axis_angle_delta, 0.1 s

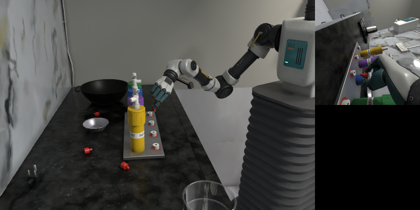R 573 -271 86, 64 -6 -77, 43 85 30, 8, tips 15 30 124, 16 61 126, 7 44 66, -10 42 58, -22 41 53. Base. Camera 1072 619 503, -46 -80 -37, -87 50 0

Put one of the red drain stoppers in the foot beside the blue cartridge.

position: 2.0 1.8 -1.3; rotation: -0.46 -0.89 -0.05 10.5; gripper: 0.0; thumb: 0.1 0.6 -0.2; index: 0.1 -0.7 -0.2; middle: 0.0 0.0 0.0; ring: 0.0 0.0 0.1; little: 0.0 0.0 0.0
base: 0.0 0.0 0.0
